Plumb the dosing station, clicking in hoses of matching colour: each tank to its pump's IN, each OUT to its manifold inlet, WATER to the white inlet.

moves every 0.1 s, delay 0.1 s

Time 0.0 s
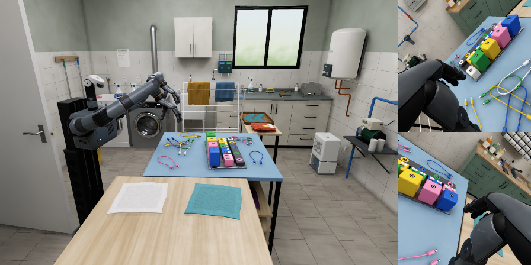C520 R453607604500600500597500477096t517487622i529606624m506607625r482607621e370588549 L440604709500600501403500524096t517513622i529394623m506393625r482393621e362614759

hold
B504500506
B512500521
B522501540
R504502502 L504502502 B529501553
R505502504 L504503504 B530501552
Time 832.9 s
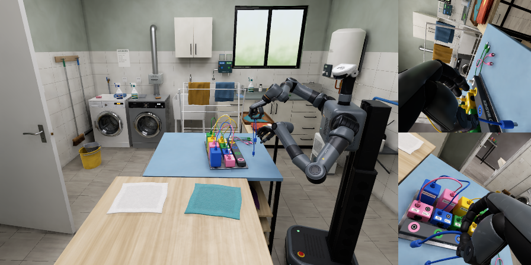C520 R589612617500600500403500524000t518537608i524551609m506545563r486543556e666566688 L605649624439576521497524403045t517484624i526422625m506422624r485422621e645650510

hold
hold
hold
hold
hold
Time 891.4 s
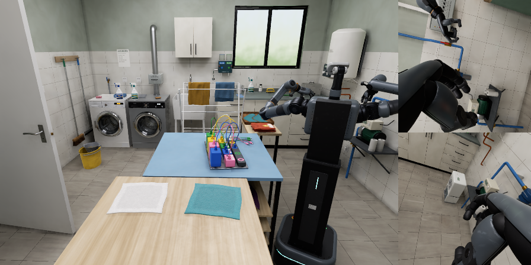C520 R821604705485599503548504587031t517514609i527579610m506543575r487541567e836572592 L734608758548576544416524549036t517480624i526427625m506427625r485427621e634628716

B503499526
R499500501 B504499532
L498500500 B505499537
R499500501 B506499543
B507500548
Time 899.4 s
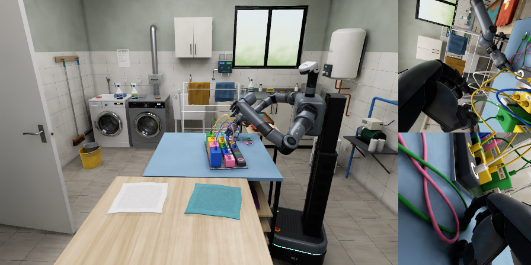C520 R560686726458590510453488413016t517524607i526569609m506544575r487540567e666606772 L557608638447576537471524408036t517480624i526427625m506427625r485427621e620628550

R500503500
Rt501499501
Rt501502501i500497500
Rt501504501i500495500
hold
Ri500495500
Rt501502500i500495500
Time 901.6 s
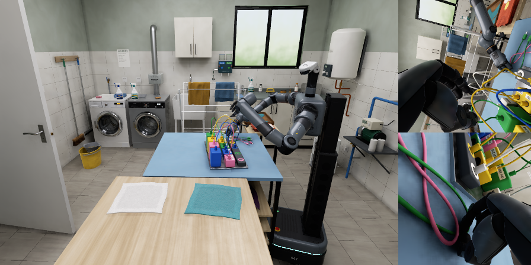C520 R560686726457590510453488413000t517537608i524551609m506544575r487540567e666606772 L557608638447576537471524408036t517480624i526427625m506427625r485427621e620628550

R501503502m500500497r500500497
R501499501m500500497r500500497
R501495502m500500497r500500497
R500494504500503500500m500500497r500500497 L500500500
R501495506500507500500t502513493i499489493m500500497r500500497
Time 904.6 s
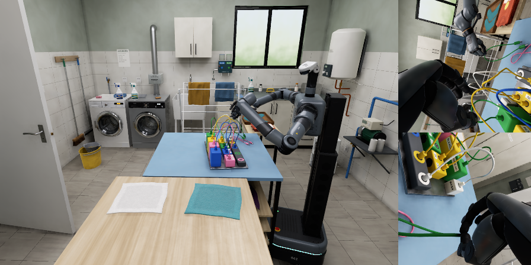C520 R572646736465590525424488436000t517537608i524550609m506545563r486543556e688598778 L557608638447576537471524408036t517480624i526427625m506427625r485427621e620628550

R506484494500495500500e505487500
R507480492500494500500
R508476492500493500500
R509473491500492500500
R510469489500492500500
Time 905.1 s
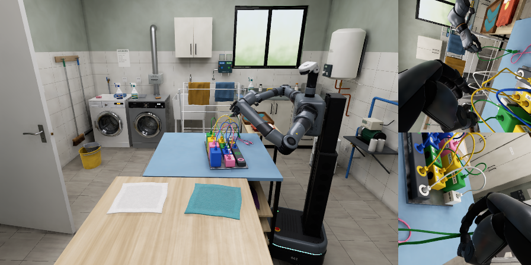C520 R575635732462590521432488428000t517537608i524550609m506545563r486543556e691590778 L557608638447576537471524408036t517480624i526427625m506427625r485427621e620628550

R510465487500493500500
R509464486500494499500
R509464486499495499500
R507466486498497499500
R506470486498501498500
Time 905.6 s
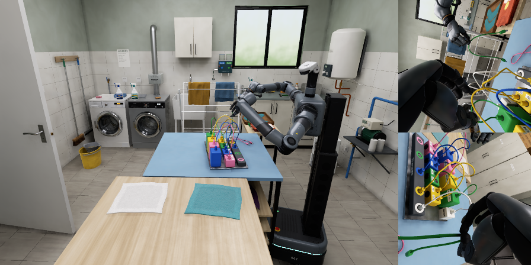C520 R581616725460590516441487420000t517537608i524550609m506545563r486543556e693583777 L557608638447576537471524408036t517480624i526427625m506427625r485427621e620628550

R504474485497506498500
R503478485496510498500
R501482485495513497500
R500486485494516497500e487495498
R500490485494520497500
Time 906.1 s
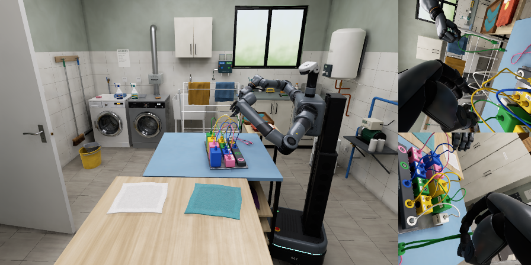C520 R583604717467593515428485432000t517537608i524550609m506545563r486543556e689581777 L557608638447576537471524408036t517480624i526427625m506427625r485427621e620628550

R500493485493522496500t502510495
R499496485493523496500t502511494i499491494
R499497486493524496500t502513493i499489493
R499498486493523496500t502514492i499488491
R500499488493521496500t503516491i499487490
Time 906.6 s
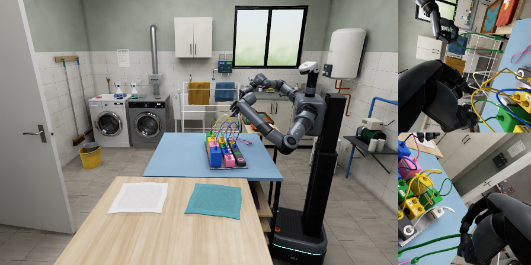C520 R583601709481597515406486470000t517537609i524550609m506545563r486543556e678580775 L557608638447576537471524407036t517480624i526427625m506427625r485427621e620628550

R500499490494518497500t503517490i499486489
R500499492495515497500t504514493
R500500493496512498500i499488491
R500500495497510498500
R500500496498507499500t504502500i500499500m500500501r500500502
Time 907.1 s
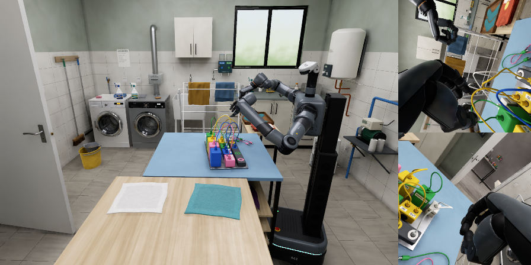C520 R583601704490599510401490500000t514543606i524547607m506545563r486543556e667579771 L557608638447576537471524407036t517480624i526427625m506427625r485427621e620628550

R500500497499505499500t503501500i500501500m500499504r500499504
Rm500499506r500498505
Rt504505498i500496497m500501500r500500499
Rt503504498m500500497
Rt502500500i500499500m500500497
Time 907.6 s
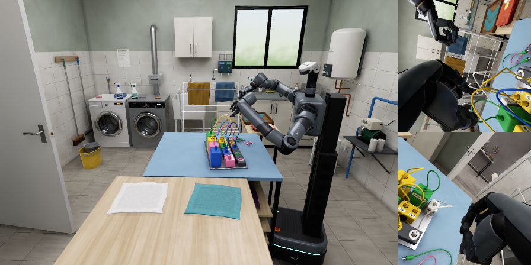C520 R583601703492599509401491507000t515542607i524549608m506545567r487542559e664579770 L557608638447576537471524408036t517480624i526427625m506427625r485427621e620628550

Ri500501500r500500501
Rt502500500m500500503r500499503
Ri500500499m500500504r500499503
R499503501t501500499i500500499r500499503
R496508504499499500500t501497500i500503500m500500504r500499504
R492517510499498499500t501494500i501507501m500500506r500499505e506506504
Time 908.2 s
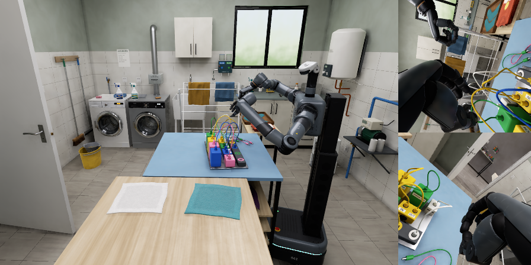C520 R583602703492599509401491507000t516541607i524551608m506544568r487541560e664579770 L557608638447576537471524408036t517480624i526427625m506427625r485427621e620628550

R486528516499497498500t501492501i501509501r500499505e508510506
R482536520498497498500m500500504
R480541522498496498500t500495500i500505500r500500502
R479543524498495498500t500496500i500504500
R478546525498495498500t500496500i500504500
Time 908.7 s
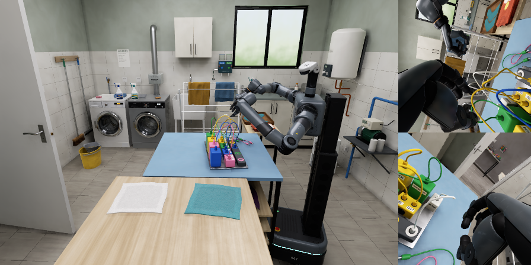C520 R576615710494600506400494502003t517533608i525560609m506544574r487540566e667585772 L557608638447576537471524408036t517480624i526427625m506427625r485427621e620628550

R478548526497496498500t500496500i500504500
R477549527497496498500t501497500e499519501
R478548526498496499500t501496500i500503500e497515500
R480545524499496499500e497517498
R483540521e494519497
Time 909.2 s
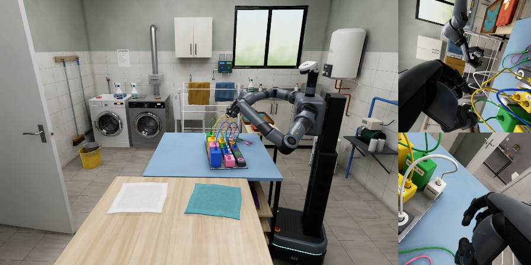C520 R563644725499600501400499493011t517527607i526566609m506544575r487540567e667596773 L557608638447576537471524408036t517480624i526427625m506427625r485427621e620628550

R486535519499499500500e494514497
R488533518499499500500
R489533518
R491530517
R493524513
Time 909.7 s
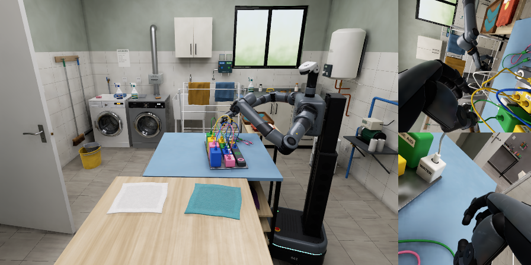C520 R555664736500600500401500490014t517525607i526567609m506544575r487540567e664604771 L557608638447576537471524408036t517480624i526427625m506427625r485427621e620628550

R495514508
R498506503
hold
R501499500
hold
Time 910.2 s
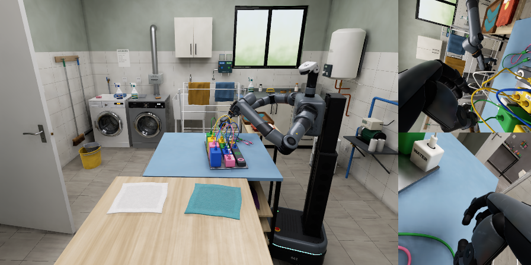C520 R553671739500600500401500490014t517525607i526567609m506544575r487540567e663608770 L557608638447576537471524408036t517480624i526427625m506427625r485427621e620628550

R502505495
R504515487500499500500
R506523482500498500500
R505524484
R503523490500499500500
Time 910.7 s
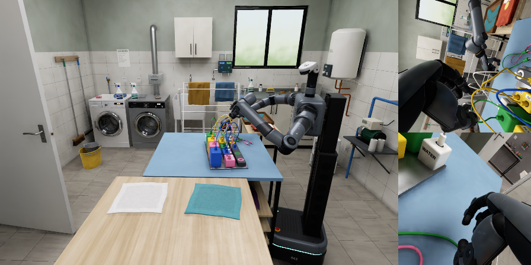C520 R555677735500600500401500488014t517525607i526567609m506544575r487540567e663611770 L557608638447576537471524408036t517480624i526427625m506427625r485427621e620628550

R501520496
R501517499
R500513501
R500509500
hold
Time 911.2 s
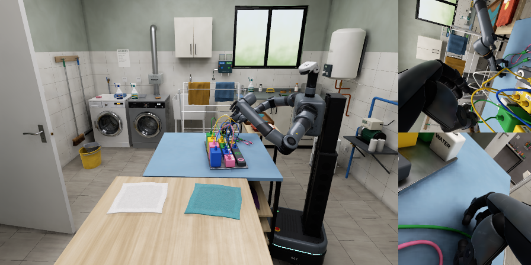C520 R556686732500600500401500488014t517525607i526567609m506544575r487540567e662616768 L557608638447576537471524408036t517480624i526427625m506427625r485427621e620628550

R501502500
hold
Rt500500501
Rt500504501i500496501
hold
Rt500504500i500495500
Rt500503500i500495500
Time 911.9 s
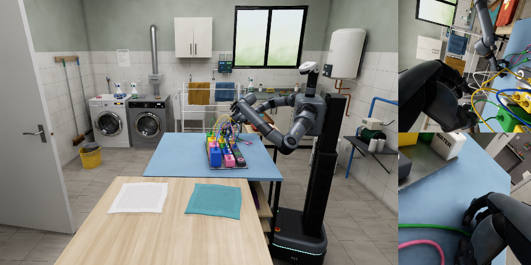C520 R555687732500600500401500487010t517528608i526564609m506544575r487540567e662617768 L557608638447576537471524408036t517480624i526427625m506427625r485427621e620628550

Ri500495500
Rt500502500i500495500
Rt500502500i500495500
Rt500502500i500495500
Rt500503500i500496500
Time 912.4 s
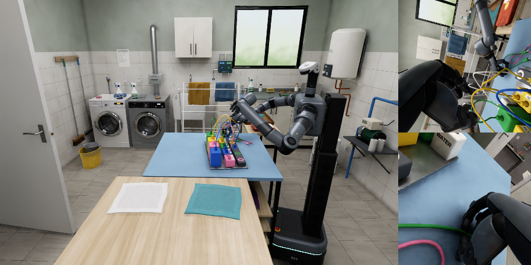C520 R555688732500600500401500487002t518532607i525557609m506544575r487540567e662617768 L557608638447576537471524408036t517480624i526427625m506427625r485427621e620628550

Rt500504501i500496501
Ri500496500
Rt500504501i500496500
Rt500504500i500495499
Rt499500500i500499500
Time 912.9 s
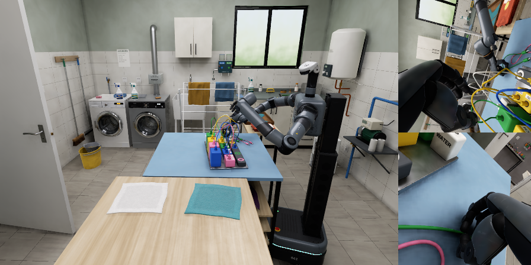C520 R555687732500600500401500487000t518535608i524552609m506544575r487540567e662617768 L557608638447576537471524408036t517480624i526427625m506427625r485427621e620628550

Rt500506497i499494496m500500499r500500499
Rt501512494i499489492m500500497r500500497
Rt502516491i499485489
Rt502516492m500500497r500500497
R501500501m500500497r500500497
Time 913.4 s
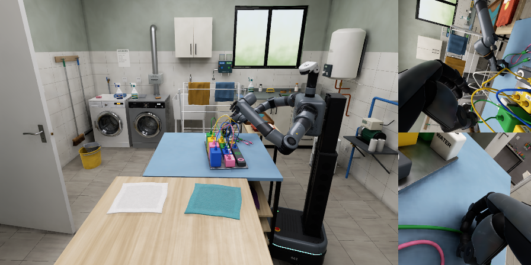C520 R555687732500600500401500487000t518536607i524551609m506544572r487540564e662617768 L557608638447576537471524408036t517480624i526427625m506427625r485427621e620628550

R501494501m500500497r500500497
R500488500m500500497r500500497e501489503
R500482500m500500497r500500497e500488503
R501481499m500500497e501490503
R502482498m500500497r500501498
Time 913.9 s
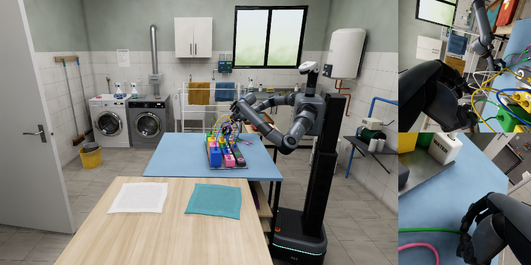C520 R555683732500600500401500488000t518536607i524551609m506544568r487540560e662614769 L557608638447576537471524408036t517480624i526427625m506427625r485427621e620628550

R504478497m500500497r500501498
R506469496
R508460495m500501498r500501499
R509455493
R509455493r500501499
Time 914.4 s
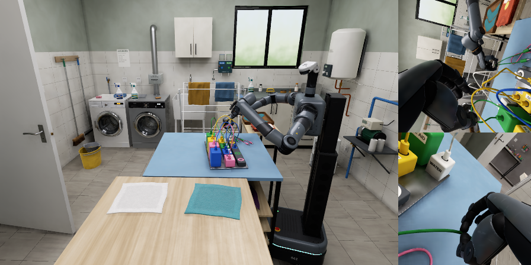C520 R559666730500600500401500488000t518536607i524551609m506545564r487542557e665607771 L557608639447576537471524408036t517480624i526427625m506427625r485427621e620628550

R508456493r500501499
R507463495e504480503
R505473496500501500500
R503483497
R501493499
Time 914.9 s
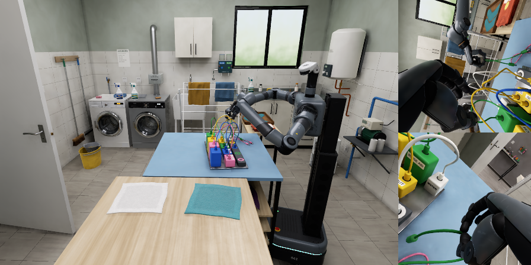C520 R562646727499600500401499488000t518536607i524551609m506545563r486543556e668597773 L557608638447576537471524408036t517480624i526427625m506427625r485427621e620628550

hold
hold
hold
hold
hold
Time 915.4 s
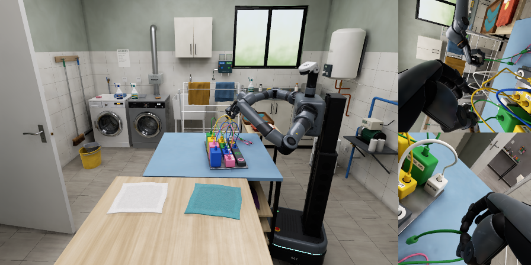C520 R562645727500600500401500488000t518536607i524551609m506545563r486543556e668596773 L557608638447576537471524408036t517480624i526427625m506427625r485427621e620628550

hold
hold
hold
hold
hold
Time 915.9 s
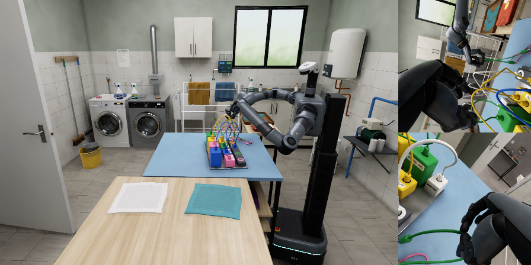C520 R562645727500600500401500488000t518536607i524551609m506545563r486543556e668596773 L557608638447576537471524408036t517480624i526427625m506427625r485427621e620628550

hold
hold
hold
hold
hold
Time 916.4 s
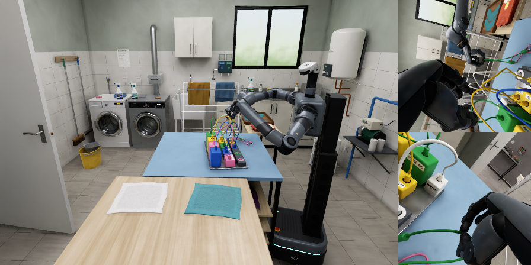C520 R562645727500600500401500488000t518536607i524551609m506545563r486543556e668596773 L557608638447576537471524408036t517480624i526427625m506427625r485427621e620628550

hold
hold
hold
hold
hold
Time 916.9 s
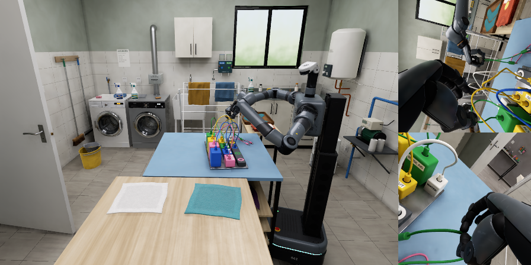C520 R562645727500600500401500488000t518536607i524551609m506545563r486543556e668596773 L557608638447576537471524408036t517480624i526427625m506427625r485427621e620628550

hold
hold
hold
hold
hold
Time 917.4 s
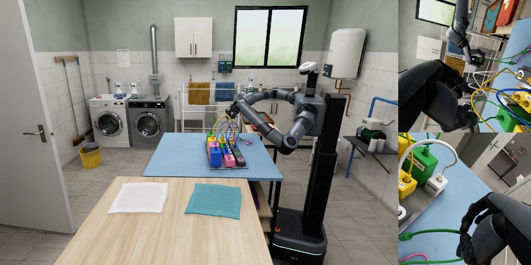C520 R562645727500600500401500488000t518536607i524551609m506545563r486543556e668596773 L557608638447576537471524408036t517480624i526427625m506427625r485427621e620628550

hold
hold
hold
hold
hold
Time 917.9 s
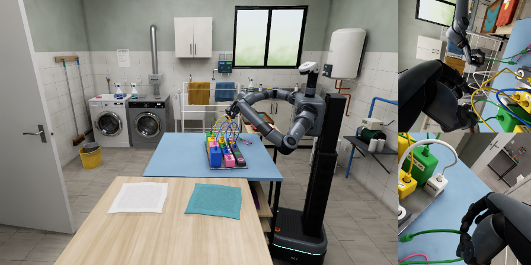C520 R562645727500600500401500488000t518536607i524551609m506545563r486543556e668596773 L557608638447576537471524408036t517480624i526427625m506427625r485427621e620628550

hold
hold
hold
hold
hold
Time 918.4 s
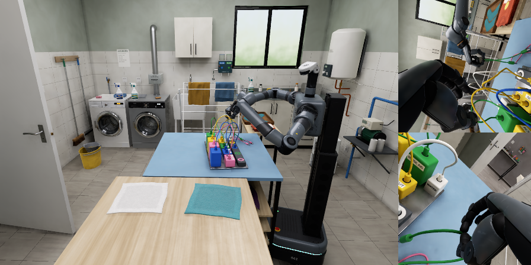C520 R562645727500600500401500488000t518536607i524551609m506545563r486543556e668596773 L557608638447576537471524408036t517480624i526427625m506427625r485427621e620628550

hold
hold
hold
hold
hold
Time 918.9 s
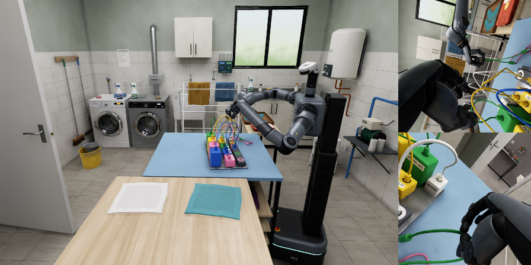C520 R562645727500600500401500488000t518536607i524551609m506545563r486543556e668596773 L557608638447576537471524408036t517480624i526427625m506427625r485427621e620628550

hold
hold
hold
hold
hold
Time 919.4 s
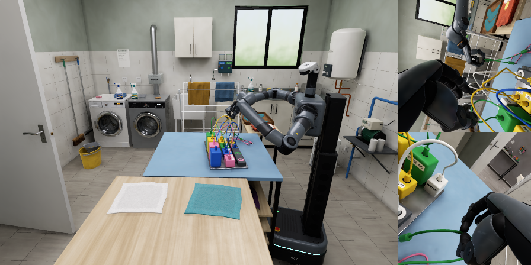C520 R562645727500600500401500488000t518536607i524551609m506545563r486543556e668596773 L557608638447576537471524408036t517480624i526427625m506427625r485427621e620628550

hold
hold
R501498500
R502496499
R503493498
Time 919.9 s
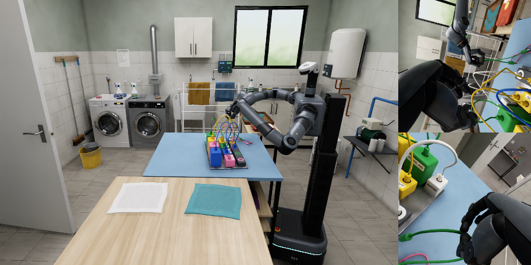C520 R562645727500600500401500488000t518536607i524551609m506545563r486543556e668596773 L557608638447576537471524408036t517480624i526427625m506427625r485427621e620628550

R504490497
R506486495
R508483494
R510480493
R511477492
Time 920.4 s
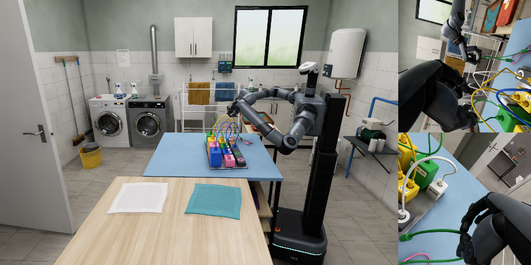C520 R566638725500600500401500489000t518536607i524551609m506545563r486543556e669594774 L557608638447576537471524408036t517480624i526427625m506427625r485427621e620628550

R512473492
R512470491
R512466490500501499500
R512463490e501482498
R511463489500501500500
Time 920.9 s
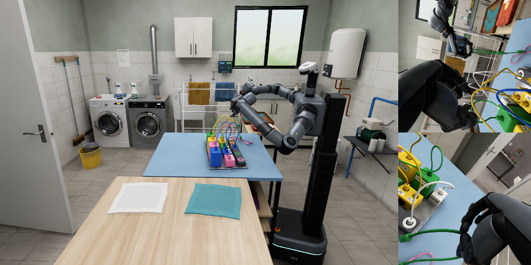C520 R572621720500600500401500489000t518536607i524551609m506545563r486543556e672588774 L557608638447576537471524408036t517480624i526427625m506427625r485427621e620628550

R510463488500503500500
R509466487500505499500
R507468486500506500500
R505472485499509500500
R503475484499511500500
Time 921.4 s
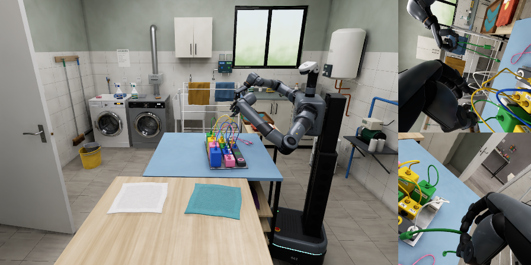C520 R577603713500600500400500498000t518536607i524551609m506545563r486543556e670580772 L557608638447576537471524408036t517480624i526427625m506427625r485427621e620628550

R501479485500511500500
R500483486500511500500
R500486486500512499500
R499489487500512500500e485488488
R499492488500511500500
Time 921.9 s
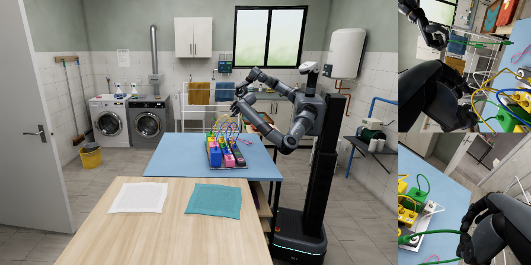C520 R577593705500600500402500520000t518536607i524551609m506545563r486543556e661574767 L557608638447576537471524407036t517480624i526427625m506427625r485427621e620628550

R499495488500511500500
R499497489500510500500
R499499491500508500500
R500500493500506500500
R500500495500505500500
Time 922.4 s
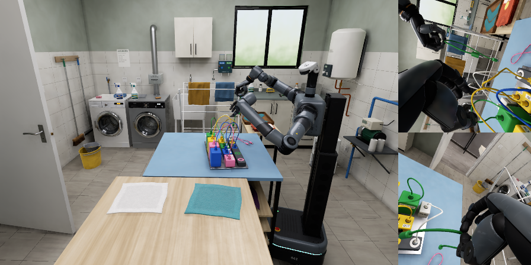C520 R577591699500600500407500537000t518536607i524551609m506545563r486543556e654570761 L557608638447576537471524408036t517480624i526427625m506427625r485427621e620628550

hold
hold
hold
hold
hold
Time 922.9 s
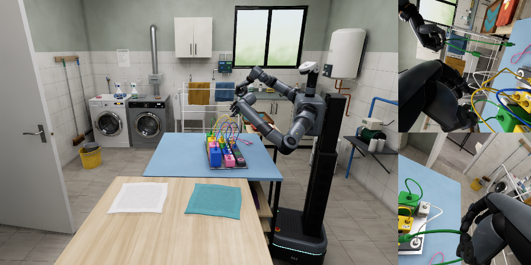C520 R577591699500600500409500540000t518536607i524551609m506545563r486543556e653570760 L557608638447576537471524408036t517480624i526427625m506427625r485427621e620628550

R501500500
hold
hold
hold
hold
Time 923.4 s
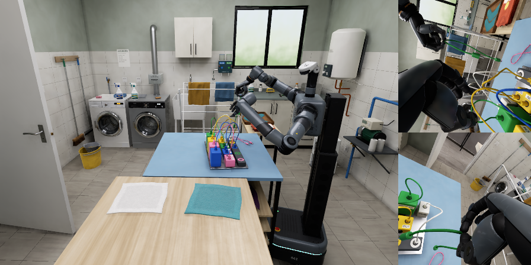C520 R577591699500600500409500540000t518536607i524551609m506545563r486543556e653570760 L557608638447576537471524408036t517480624i526427625m506427625r485427621e620628550

hold
hold
hold
R501499501 L500500501 B500500501
B497500507
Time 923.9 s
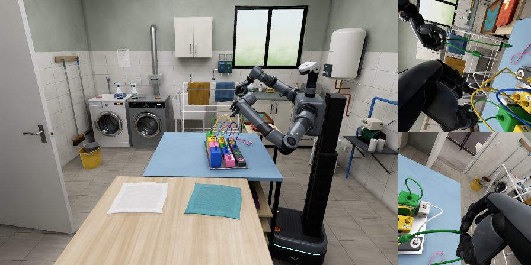C520 R577591699500600500408500540000t518536607i524551609m506545563r486543556e653570760 L557608638447576537471524408036t517480624i526427625m506427625r485427621e620628550

B491500520
R501500498 L502499498 B484499538
B477499554
L504498495 B472498563
R503498496 B471498566
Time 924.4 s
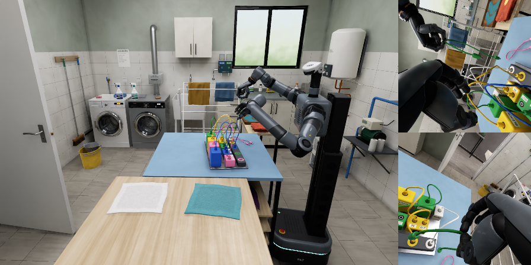C520 R579591681500600500404500529000t518536607i524551609m506545563r486543556e648570753 L567608619443576530483524405036t517480624i526427625m506427625r485427621e636628541

L502499500 B472498564
R499500503 B474499556
B479499544
R499500503 B486499529
B494500513
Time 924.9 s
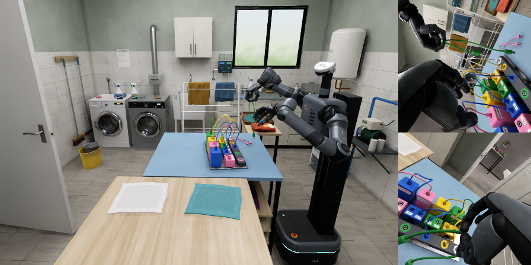C520 R588591653500600500400500509000t518536607i524551609m506545563r486543556e640570736 L589608590437576518502524403036t517480624i526427625m506427625r485427621e676628526

R497501503 L496501502
hold
hold
hold
L503499499
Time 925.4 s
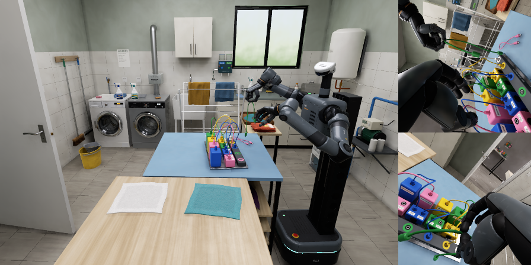C520 R588591652500600500400500507000t518536607i524551609m506545563r486543556e639570735 L590608588437576516504524403036t517480624i526427625m506427625r485427621e680628526

R502499498
hold
hold
hold
hold
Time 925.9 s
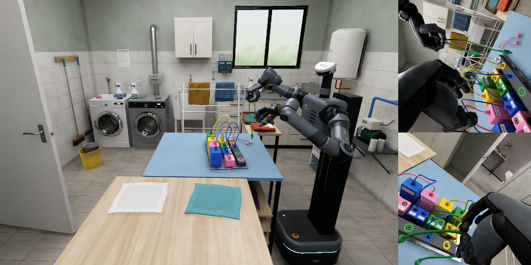C520 R589591651500600500400500507000t518536607i524551609m506545563r486543556e639570734 L591608587437576516504524403036t517480624i526427625m506427625r485427621e680628526

hold
hold
R500501500 L501503506i500499500r500499500
R500503500 L501506514t500501500m500499500r500498500
R500506501 L503511525500499500500
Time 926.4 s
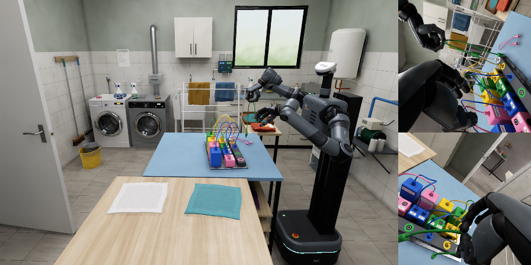C520 R589591651500600500400500506000t518536607i524551609m506545563r486543556e639570734 L591609589437576516504524403036t517480624i526427625m506427625r485427621e680628526

R500509501 L505516535500498500500t500502500i500499500m500498500
R500512501 L506520541500498500500i500499500m500499500
R500515500 L507521544500498500500i500498500m500499500r500499500e492507507
R500516500 L507521545i500499500e489508509
R500516500 L506521545501499500500t500501500i500499500m500499500r500498500e486507511
